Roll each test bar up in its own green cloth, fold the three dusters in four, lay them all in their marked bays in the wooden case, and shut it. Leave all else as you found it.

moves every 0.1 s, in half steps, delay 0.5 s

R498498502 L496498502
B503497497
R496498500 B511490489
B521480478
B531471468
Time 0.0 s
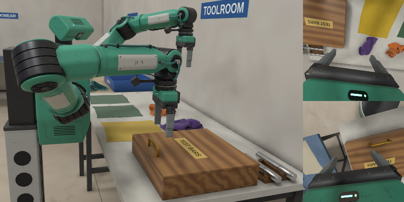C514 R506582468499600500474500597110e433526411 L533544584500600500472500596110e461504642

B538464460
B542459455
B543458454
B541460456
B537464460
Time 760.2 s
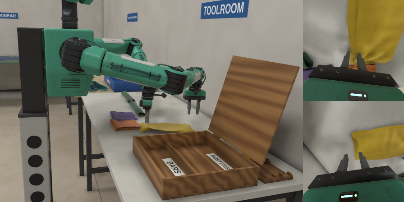C514 R554615629500600500401500489035e518555544 L493633642500600494496494400022e465533722

L500508498
L498508500
L498506500
hold
L498500498500500500497
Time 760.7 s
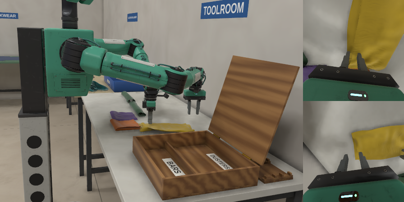C514 R554615629500600500401500489035e518555544 L497634640500600496510496401025e468535719

hold
hold
hold
hold
L498500500
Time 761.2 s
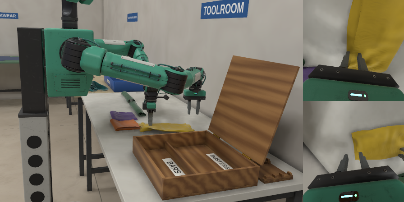C514 R554615629500600500401500489035e518555544 L497636640500600496510496401025e468536718

L500502500500500500503
hold
L498502500500500500497
hold
hold
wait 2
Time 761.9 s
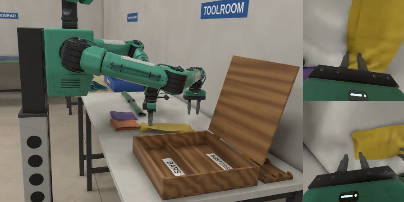C514 R554615629500600500401500489035e518555544 L498636640500600497510497401025e468536718

hold
L498504500500500500503
hold
hold
L498504500500500500497
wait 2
L498504496498500500496
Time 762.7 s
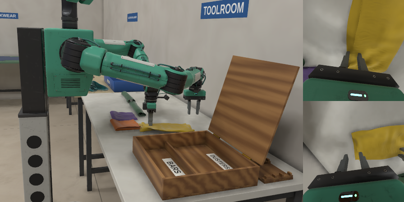C514 R554615629500600500401500489035e518555544 L498636640500600497510497401025e468536718

L497504494498500500490
L497504492500500500496
L497504492500500500497
L497502492
L497502494
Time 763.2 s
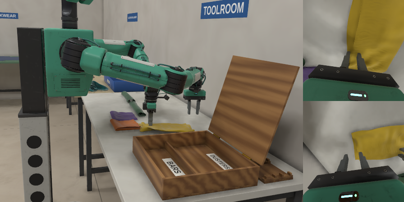C514 R554615629500600500401500489035e518555544 L498636640500600497510497401019e469536718

hold
hold
hold
hold
L498502500500500500504
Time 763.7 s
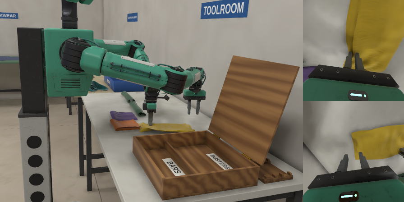C514 R554615629500600500401500489035e518555544 L498636638500600497510497401010e469537717

L498504502500500500508
L497504506
L497504508500500500505e497498506
Le500498500
L498502504
L496500504506500499500
L496498502512500501500
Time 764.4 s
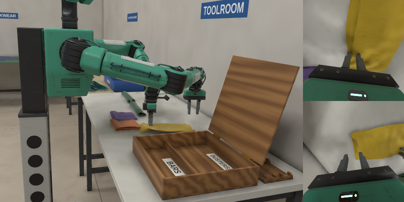C514 R554615629500600500401500489035e518555544 L498636638500600497510497401018e469537717

L498496500510500501500
hold
hold
hold
L498502500
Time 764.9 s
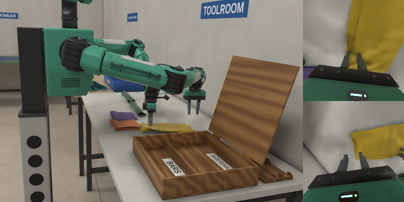C514 R554616629500600500401500489035e517554544 L497636639500600500510500401023e469535716

L498504498498500498496
hold
L498502498498500500494
L498502496
L499502494500500500497
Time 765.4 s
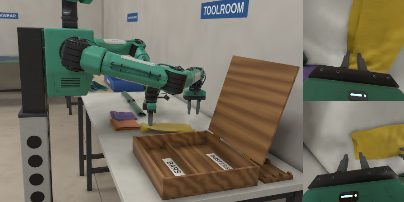C514 R554615629500600500401500489035e518554544 L498636639499600503510503401023e471534714

L499502494
L497502494
hold
hold
hold
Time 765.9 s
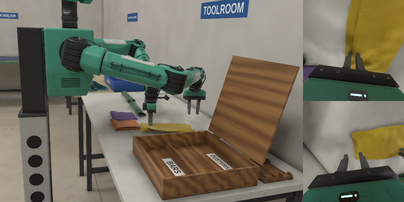C514 R554615629500600500401500489035e517554544 L498636639500600501510501401011e471535715

L498502498500500500497
L500500496
L499500494502500500497
L499500494
L497500494500500500500
L497500494
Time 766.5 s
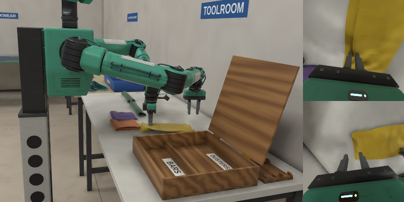C514 R554615629500600500401500489035e517554544 L498636638500600501510501401011e471535714

hold
hold
hold
L498494498496500498500
L498488498490500499500
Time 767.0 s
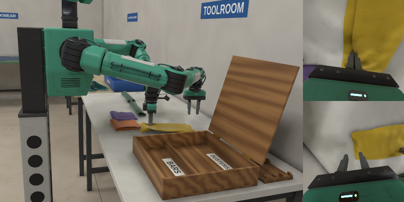C514 R554615629500600500401500489035e517554544 L498636637500600502510502401002e472535713

L498482500486500499500
L498478498484500497500
L496476496486500497500
L496476496486500497500
L498476496488500499500
L497474494490500499500
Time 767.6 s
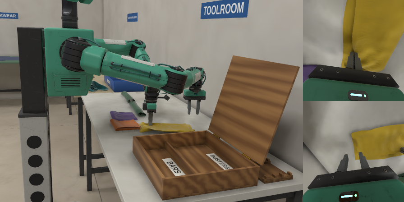C514 R554615629500600500401500489035e517554544 L498635636500600498510498401002e471536715

L497472492492500499500
L497472488492500499500e493490511
L497472488492500501500e496492504
L499474488492500501500e497492506
L499478490494500499500
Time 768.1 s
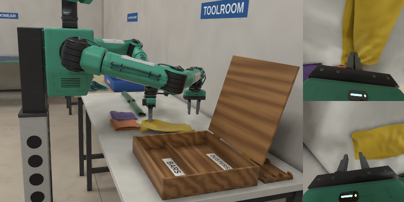C514 R554615629500600500401500489035e518554544 L497630635502599485510485402002e466535722

L497482494496500498500
L498490496
hold
hold
hold
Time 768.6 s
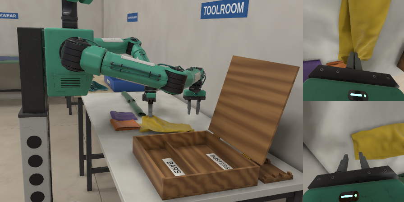C514 R554615629500600500401500489035e517554544 L497623633502597478510477403002e464532725

L500504496508500501500
L501508492514498503500
L503512486520496502500
L505516486524496502500
L505516486524498502500
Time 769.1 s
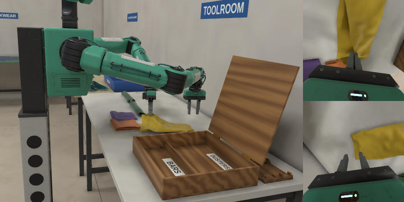C514 R554615629500600500401500489035e517554544 L498620632503597476510476404002e463532725

L505516490522498502500
L503516492522496504500
L501516494520496504500
L501516494518496504500
L502518496518498504500
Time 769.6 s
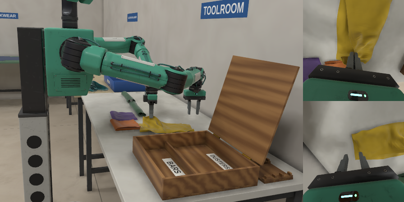C514 R554615629500600500401500489035e517554544 L499624629501600492513492401002e470530716

L502518496518498504500
L502516496516498503500
L500510498514498503500
L500508498510498501500
hold
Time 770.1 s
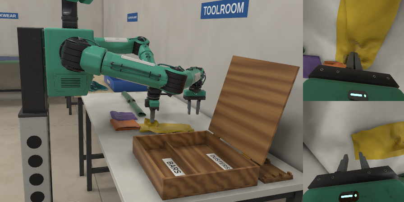C514 R554615629500600500401500489035e518554544 L500628627497599511516511402002e477530702

L498500500502500500500
Le502498498
hold
hold
L498498500500500500506
